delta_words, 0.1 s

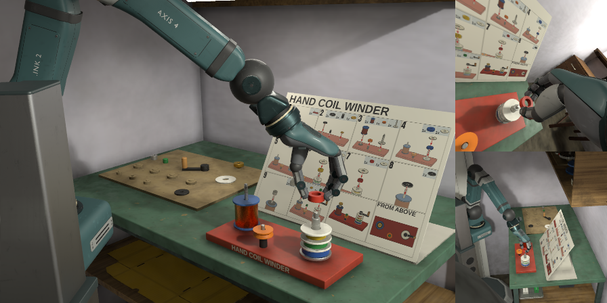R 150 344 869, 0 100 0, 100 0 -5, 24, tips 15 27 124, 23 65 125, 6 66 125. Base. Camera 495, -1 29 96, 100 4 0

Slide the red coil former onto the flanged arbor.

R down 26 tipaway 0 close 15t501514496i499493498m500492497 B500500500
